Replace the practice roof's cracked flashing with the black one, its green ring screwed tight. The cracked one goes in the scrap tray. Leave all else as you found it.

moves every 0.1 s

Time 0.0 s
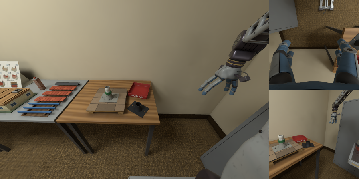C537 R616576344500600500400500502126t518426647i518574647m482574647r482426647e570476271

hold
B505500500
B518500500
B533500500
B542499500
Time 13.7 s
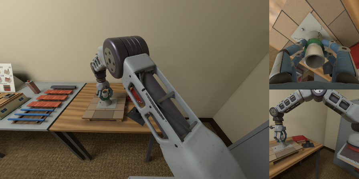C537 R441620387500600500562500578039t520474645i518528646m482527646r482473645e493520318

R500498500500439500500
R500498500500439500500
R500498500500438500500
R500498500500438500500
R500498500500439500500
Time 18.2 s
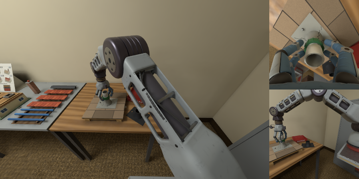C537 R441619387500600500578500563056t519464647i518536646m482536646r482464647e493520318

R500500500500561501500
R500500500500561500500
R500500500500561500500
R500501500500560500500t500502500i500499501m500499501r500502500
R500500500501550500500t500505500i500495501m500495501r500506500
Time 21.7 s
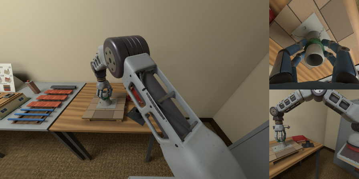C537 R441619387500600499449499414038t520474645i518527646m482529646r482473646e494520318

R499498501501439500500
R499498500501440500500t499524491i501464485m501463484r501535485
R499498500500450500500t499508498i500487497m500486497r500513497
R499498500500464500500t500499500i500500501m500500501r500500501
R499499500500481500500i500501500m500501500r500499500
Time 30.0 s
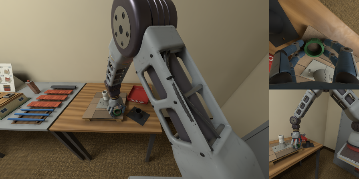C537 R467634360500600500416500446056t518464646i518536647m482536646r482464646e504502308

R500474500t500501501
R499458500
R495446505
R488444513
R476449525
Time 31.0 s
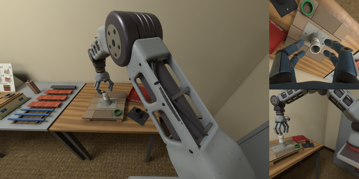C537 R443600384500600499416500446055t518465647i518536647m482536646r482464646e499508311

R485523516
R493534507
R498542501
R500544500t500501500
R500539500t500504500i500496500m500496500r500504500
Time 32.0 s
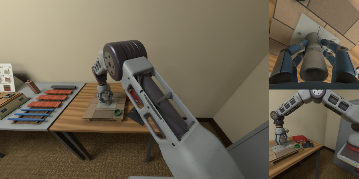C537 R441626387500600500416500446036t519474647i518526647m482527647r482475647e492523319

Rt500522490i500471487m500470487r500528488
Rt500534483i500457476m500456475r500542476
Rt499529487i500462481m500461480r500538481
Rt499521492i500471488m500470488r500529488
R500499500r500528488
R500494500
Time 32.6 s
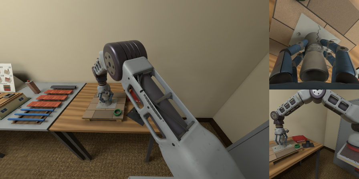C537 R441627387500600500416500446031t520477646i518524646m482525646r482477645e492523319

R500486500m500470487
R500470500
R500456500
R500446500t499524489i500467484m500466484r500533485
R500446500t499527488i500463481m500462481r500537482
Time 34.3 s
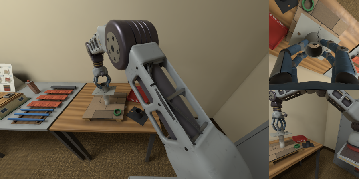C537 R442592388500600500416500446030t520478645i518523645m482524645r482477645e498511314

R539499522500504500500
R552499530500505500500i501459478m501458477r501540478
R559499533500506500500i501459478m501458477r501540478
R564500535500507500500i501459478m501458477r501540478
R564501535500507499500i501459478m501458477r501540478
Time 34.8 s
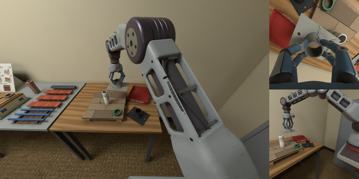C537 R469592403499600500411499455030t520478645i518523645m482524645r482477645e511510320

R564508535500507499500i501459478m501458477r501540478
R563516535501507500500i501459477m501458477r501540478
R562529534501507500500i502459477m502458477r502540478
R559538533500506500500i502459478m502458477r502540478
R550545528500505499500i502459478m502458477r502540478
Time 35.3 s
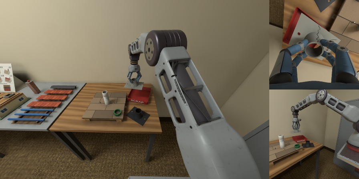C537 R501603421499600500406499466030t520478645i518523645m482524645r482477645e525519332

R539547521500504499500i502459478m502458477r502540478
R522547511i502459477m502458477r502540478
R510547505501501500500i502459477m502458477r502540478
R501543501i502459477m502458477r502540478
R500539500i502459478m502458477r502540478
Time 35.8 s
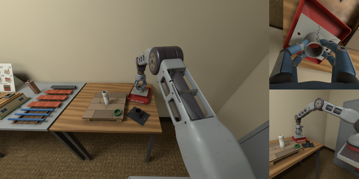C537 R512627427500600500405500470030t520478645i518523645m482524645r482477645e529532340

R500530500i502459478m502458477r502540478
R500522500t499522491i502468485m502467485r502532485
R500512500t499508498i501488497m501488497r501512497
R500506500t500499500i500500501m500500501r500500501
R500501500i500501500m500501500r500499500
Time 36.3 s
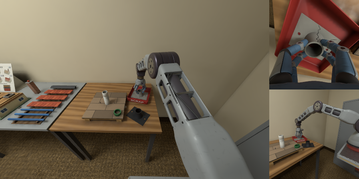C537 R512637427500600500405500470034t520476646i518525646m482526646r482475646e529536342

Rt500500499
Rt500500499i500500499m500500499r500500499
Rt500498500i500502500m500502500r500498500
Rt499493500i500507500m500506500r500494500
Rt498489501i500511501m500510501r500490501
R500497500i500509501r500491501
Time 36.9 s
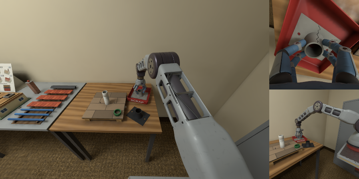C537 R512638427500600500405500470047t519469646i518531646m482532646r482469646e529536342

R500489500t499495501i500504501m500504501r500495501
R500479499r500499500
R499470497
R498470488t500501500
R497479473
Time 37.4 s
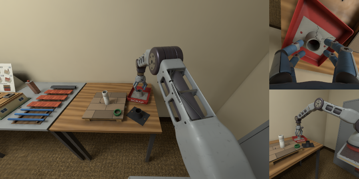C537 R512627425500600500405500470056t518464646i518536647m482536647r482465646e529529339

R496490456
R495497441
R493499432
R493499428
R493500428
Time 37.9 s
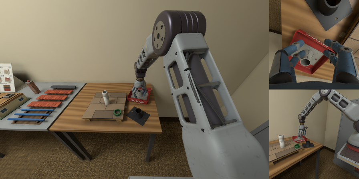C537 R509624395500600501405500470055t518465646i518535647m482536647r482465646e528505322

R494502429
R495504436
R496505449
R497506467
R498506483
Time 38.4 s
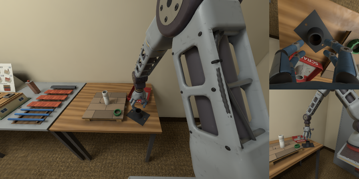C537 R507626366500600501405500470055t518465646i518535647m482536647r482465646e527492307

R499504494
R500502499
hold
hold
hold
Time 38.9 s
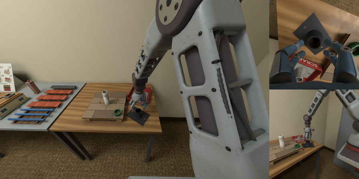C537 R507627365500600500405500470055t518465646i518535647m482536647r482465646e526492307

R500504500
R500508500
R500515500
R500520500t500501500i500498500m500498500r500502500
R500522500t500505500i500495500m500494500r500505500
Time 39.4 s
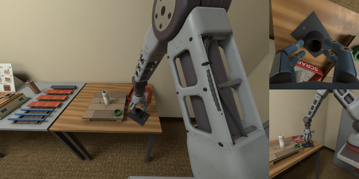C537 R507634365500600500405500470054t518465646i518535647m482535647r482465646e525495311

R500518500t500508500i500491500m500491500r500508500
R500512500t500511500i500489500m500489500r500511500
R500506500t500511500i500489500m500489500r500512500
Rt500506498i500489497m500489497r500510497
Rt500516494i500474490m500476490r500523491
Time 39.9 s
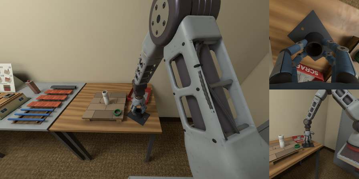C537 R507638365500600500405500470036t518474647i518526647m482525647r482475647e524498314

Rt500527487i500459478m500461479r500538480
Rt500524490i500465483m500467484r500534484
R500499500t500520491i500469486m500472487r500530487
R500493500t499520492m500473488
R500484500
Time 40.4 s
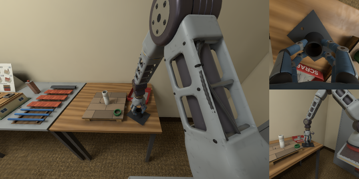C537 R507637365500600500405500470033t519476645i518525646m482522645r482476645e524498313

R500467500
R499452500m500474489r500527488
R497443501t498526489i500463482m500473488r500526488
R493443502499499500500t498531486i500458478m500472486r500527487
R480442507499495500500t498534484i500453474m500472485r500528485
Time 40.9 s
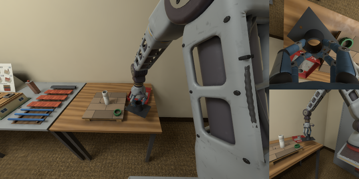C537 R504611365500600500405500469040t520472646i518528646m482513643r482487642e528487300

R465443512500491500500t498533485i501453476m501477488r501523488
R449448518500487500500m501477488
R438455522500484500500m501477488r501523489
R432470524500482500500
R432483524500482500500
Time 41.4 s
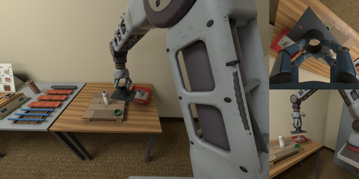C537 R475589375500600500417500445040t520472646i518528646m482513643r482487643e519488298

R432495524500482500500
R433499523500483501500t498534484i501453475m501477488r501523488
R438502521500484501500i501453475m501477489r501522489
R447503519500486501500i501453475m501478489r501522489
R463504513501490501500i501453475m501478489r501522489
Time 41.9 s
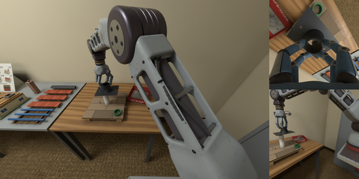C537 R444589386500600499436500424040t520472646i518528646m482513643r482487643e501507311

R479504507501495501500i501453475m501478489r501522489
R492502503i501453475m501478489r501522489
Ri501453475m502478489r502522489
R500499500500500500500i501453474m502478489r502522489
Ri502453474m502478489r502522489
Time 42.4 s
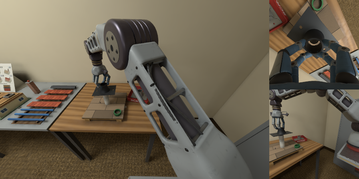C537 R441590387500600500438500422040t520472646i518528646m482513643r482487643e497511313

R500500500i502453475m502478490r502522490
Ri502453475m502478490r502522490
Ri502453475m502479490r502522490
R499499502500503501500i502453474m502479489r502522489
R497500503501506501500i502453474m502479489r502521489
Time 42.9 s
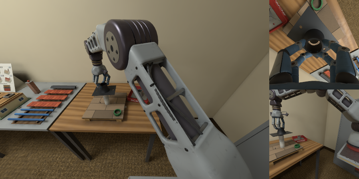C537 R440590388499600500435500424040t520472646i518528646m482513643r482487643e497511313

R496502504501507501500i502453474m502479489r502521489
R496505503501506501500i502453474m502479490r502521490
R498513502501504501500i502453474m502479490r502521490
R500522500i502453474m503479490r503521490
R500532500i502453474m503479490r503521490
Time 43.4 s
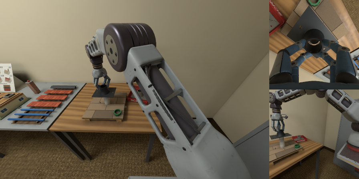C537 R439597389498600502430500429040t520472646i518528646m482513644r482487643e496513314

R500537500i502453474m503479490r503521490
R500540500t498534483i502453474m503479490r503521490
R500539500i502453473m503479490r503521490
R500537500i503453473m503480490r503520490
R500532500i503453473m503480490r503520490
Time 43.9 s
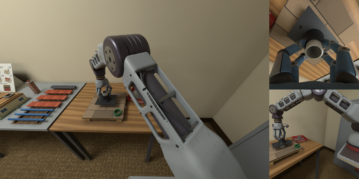C537 R439617389498600502430500429040t520472645i518528646m482513644r482487643e494519317

R500525500i503453473m503480490r503520490
R500519500i503453473m503480490r503520490
R500514500i503453473m503480490r503520490
R500510500t499527489i502462482m503485493r503515493
R500507500t499510497i501486496m501495498r501505498
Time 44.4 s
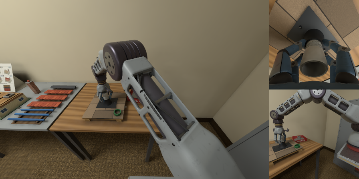C537 R439625389498600502430500429041t520472645i518529646m482513644r482487643e492523319

Rt500499500i500500501m500501500r500499500
hold
Ri500500501m500501500r500499500
Rt499500500i500500499m500501500r500499500
Rt499498500i500501499m500503500r500497500
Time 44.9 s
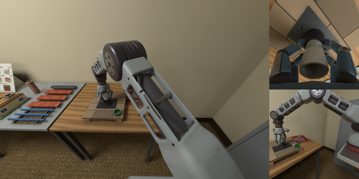C537 R439626389498600502430500429047t520469646i518532647m482515644r482485643e492523319

Rt499493500i500505499m500512502r500488502
R500501500t499491500i500507499m500521502r500479502
Ri500506500m500521502r500481502
Rt499498500i500502500m500512501r500489501
R500496500t499502501i500499501m500504501r500496501
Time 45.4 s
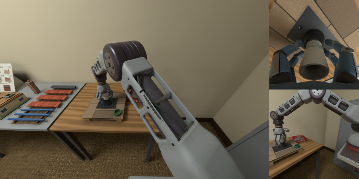C537 R439626389498600502430500429061t519461646i518538646m482536646r482465646e492524320

R500490500t500503501i500497501
R500476500t500503500
R500460500t500502500
R500449500t500499500i500502500m500502500r500498500
R501451499
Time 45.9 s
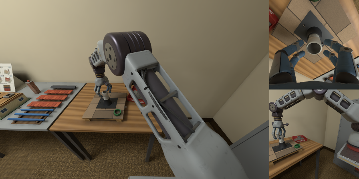C537 R439609389498600502430500429057t519463647i518536647m482536647r482464646e494517316

R506462493
R515476484
R527488472499500499500
R538496460
R545505453499500499500
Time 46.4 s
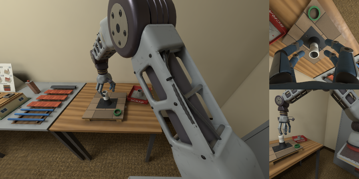C537 R452600375499600502430500429059t519463647i518538647m482537647r482463646e503502307

R546516452499500499500
R539527460
R527535471499500499500
R515539484
R506538493499500499500
